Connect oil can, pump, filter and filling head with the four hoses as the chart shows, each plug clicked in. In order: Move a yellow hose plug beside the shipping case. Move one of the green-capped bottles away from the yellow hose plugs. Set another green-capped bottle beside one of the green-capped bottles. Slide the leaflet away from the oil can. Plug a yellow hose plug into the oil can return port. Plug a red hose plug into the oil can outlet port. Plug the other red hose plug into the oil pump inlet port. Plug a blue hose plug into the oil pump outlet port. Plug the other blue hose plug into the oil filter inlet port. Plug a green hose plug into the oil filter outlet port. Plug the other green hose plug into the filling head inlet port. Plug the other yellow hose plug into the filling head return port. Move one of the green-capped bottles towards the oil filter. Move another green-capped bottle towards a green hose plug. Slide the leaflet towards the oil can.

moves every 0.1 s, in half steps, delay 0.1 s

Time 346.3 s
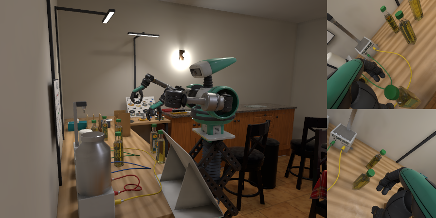C509 R450549680501600499402501480031t515524624i524570625m506570625r490540566l479539560e537532734 L487577629500600500600500507054t515488625i524419626m506419625r490460566l478461559e517531546

L500540500
L500540500
L500538500e500510500
L500536500
L500520500
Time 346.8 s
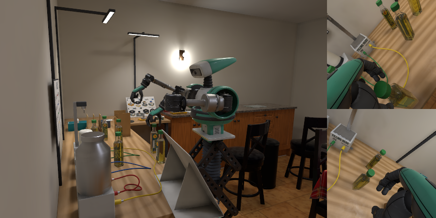C509 R450549680501600499402501480031t515524624i524570625m506570625r490540566l479539560e537532734 L487587630500600500600500507054t515488625i524419626m506419625r490460566l478461559e516535546

hold
L501500499
Lt500497500i500503500m500503500
Lt500495500i500505500m500505500
Lt500495500
Lt500495500i500505500m500505500
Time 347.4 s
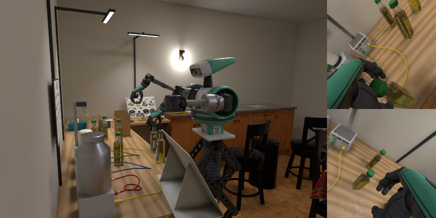C509 R450549680501600499402501480031t515524624i524570625m506570625r490540566l479539560e537532734 L487589630500600500600500507046t515484625i524423626m506423625r490460566l478461559e516535546

Lt500496500i500506500m500505500
Lt500496500i500506500m500505500
Lt500496500i500506500m500505500
Lt500496500i500506500m500505500
Lt500495500i500507500m500505500
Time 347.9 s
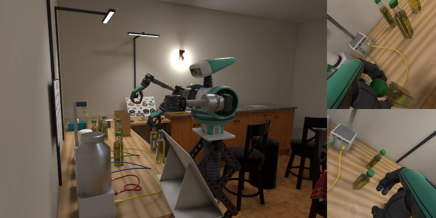C509 R450549680501600499402501480031t515524624i524570625m506570625r490540566l479539560e537532734 L487589629500600500600500507033t515478625i524431626m506430625r490460566l478461559e516535546

Lt500495500i500507500m500505500
Lt500495500i500507500m500505500
Lt500495500i500502500m500505500
Lt500499500i500500499m500505500
Lt500493498i499506498m500502499
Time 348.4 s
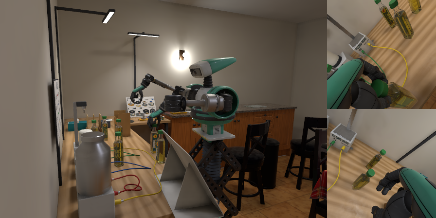C509 R450549680501600499402501480031t515524624i524570625m506570625r490540566l479539560e537532734 L487589630500600500600500507023t515474625i524436626m506435626r490460566l478461559e516535546

Lt501483495i498511497m500507497r500500498l500500498
Lt502478493i498513496m500508495r500500497l501500497
Lt502480494m500509496
Li498512496m500510496r500500497l501499497
Lr500500497
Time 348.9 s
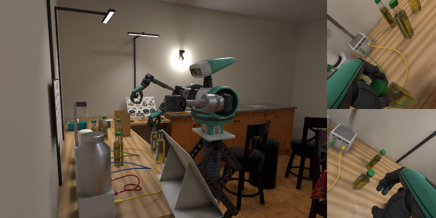C509 R450549680501600499402501480031t515524624i524570625m506570625r490540566l479539560e537532734 L487589629500600500600500507019t515471624i524439625m506436625r490460563l479460556e516535546

Ll500500498
Lr500500497l500500498
hold
hold
Lr500499498l500499498
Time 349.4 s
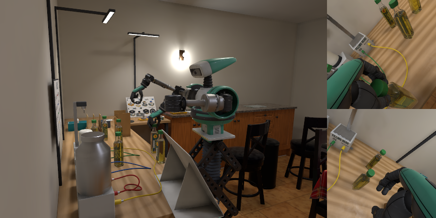C509 R450549680501600499402501480031t515524624i524570625m506570625r490540566l479539560e537532734 L487589629500600500600500507019t515471624i524439625m507436625r490460559l479460553e516535546

L501496501
hold
Lr499499499l500499499
hold
hold
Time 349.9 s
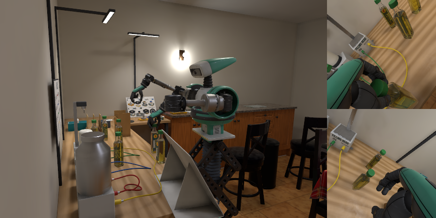C509 R450549680501600499402501480031t515524624i524570625m506570625r490540566l479539560e537532734 L487589630500600500600500507019t515471624i524439625m507436625r490459557l478458551e516535546

L501478499r500499499
L501460499
L499448499t502479494i497512496m499510496r500498499
L494448494
L477458478t503477492i497514495m499511495
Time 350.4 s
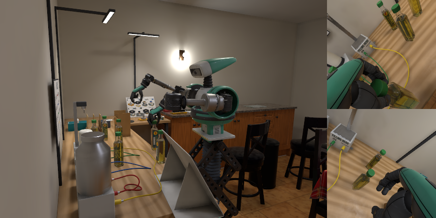C509 R450549680501600499402501480031t515524624i524570625m506570625r490540566l479539560e537532734 L486581629500600500600500507019t515471624i524438626m506436625r490457556l478458551e517532545

L457472459t503475491i497516495m500513494
L441486443t503474490i497517494e512492453
L435492438m500514494e513496452
L432496438e513498457
L431498442e512502464
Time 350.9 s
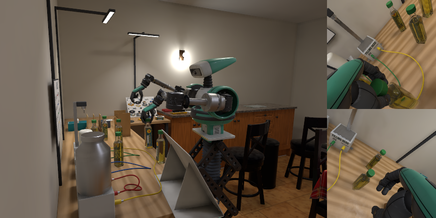C509 R450549680501600499402501480031t515524624i524570625m506570625r490540566l479539560e537532734 L472578616500600500600500507018t515470624i524438626m506436625r490457556l478458551e519531535

L428496448e508502477
L425498454e507504481
L421496458e501502496
L418496461
L419496467
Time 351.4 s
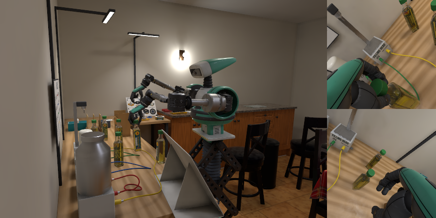C509 R450549680501600499402500480031t515524624i524570625m506570625r490540566l479539560e537532734 L452578604501600500600499507018t515470624i524438626m506436625r490457556l478458551e520532532

L419498469
L424502472
L434510476
L460520484
L483528495e499510504
